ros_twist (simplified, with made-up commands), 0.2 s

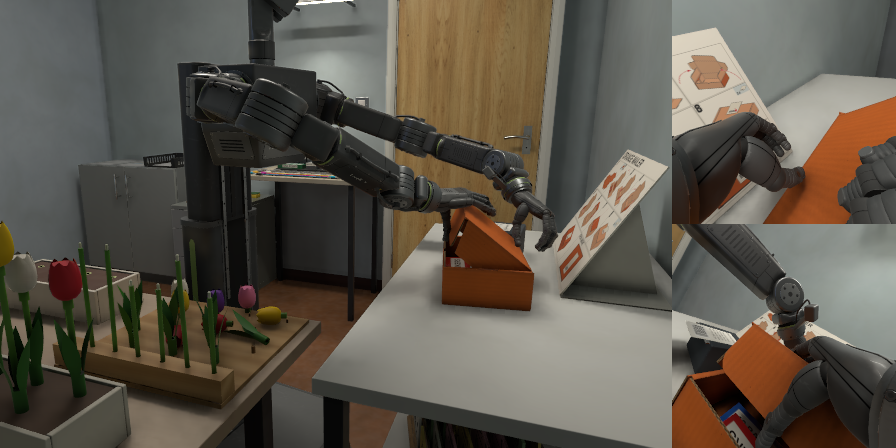R 574 10 178, 29 50 -82, 65 53 55, 81, tips 8 -18 99, 17 89 104, 3 89 105, -10 90 102, -24 88 86. L 701 27 144, -4 -44 -89, -97 23 -7, 27, tips 18 -19 104, 18 -58 105, 4 -58 105, -10 -59 102, -24 -60 92. Base. Camera 819 -1019 413, -47 85 -23, 88 48 0

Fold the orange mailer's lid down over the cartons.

right_twist: {linear: {x: 0.000, y: 0.000, z: 0.000}, angular: {x: 0.00, y: 0.00, z: 0.00}}
right_gripper: {position: 0.079}
right_thumb: {thumb_x: 0.008, thumb_y: -0.003, thumb_z: -0.001}
right_index: {index_x: 0.000, index_y: 0.000, index_z: 0.000}
right_middle: {middle_x: 0.000, middle_y: 0.000, middle_z: 0.000}
right_ring: {ring_x: 0.000, ring_y: 0.000, ring_z: 0.000}
right_little: {little_x: 0.000, little_y: 0.000, little_z: 0.000}
left_twist: {linear: {x: 0.000, y: 0.002, z: 0.003}, angular: {x: 0.00, y: 0.00, z: 0.00}}
left_gripper: {position: 0.046}
left_thumb: {thumb_x: -0.005, thumb_y: 0.000, thumb_z: 0.001}
left_index: {index_x: 0.000, index_y: 0.000, index_z: 0.000}
left_middle: {middle_x: 0.000, middle_y: 0.000, middle_z: 0.000}
left_ring: {ring_x: 0.000, ring_y: 0.000, ring_z: 0.000}
left_little: {little_x: 0.000, little_y: 0.000, little_z: 0.000}
cmd_vel: {linear: {x: 0.000, y: 0.000}, angular: {z: 0.00}}
